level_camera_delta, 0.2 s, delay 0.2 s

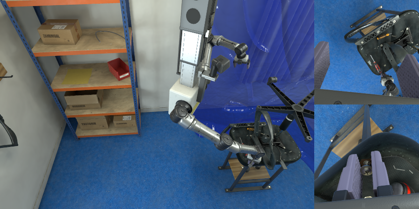R 760 1488 777, 0 100 0, -88 0 47, 16. L 702 945 1372, 33 94 6, 78 -24 -58, 94. Base. Camera 1585, -1 72 70, 100 1 0

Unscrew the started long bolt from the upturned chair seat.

R499501502500397501496 L500500500 B500500500
